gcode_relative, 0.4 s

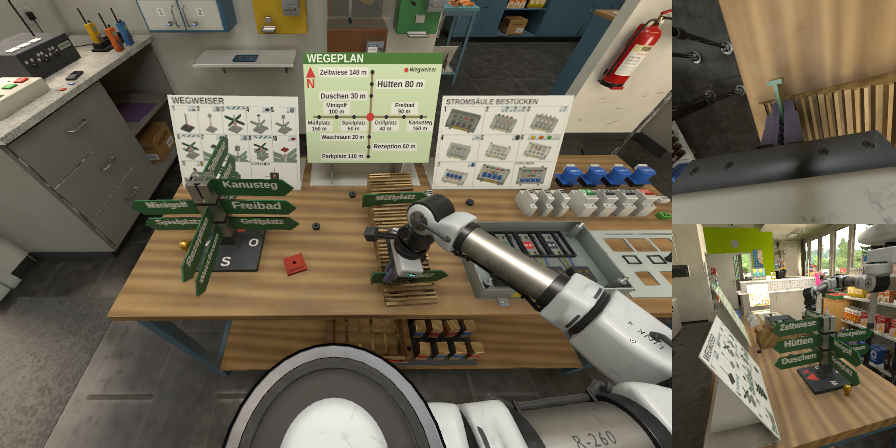R 566 -133 888, -1 20 -98, 100 3 -1, 3. Base. Camera 247 -1 1463, 65 -1 -76, -2 -100 0

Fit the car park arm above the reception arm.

G91 G1 X8.5 Y72.3 Z56.5 A-0.9 B-0.7 C-16.3 S0.2
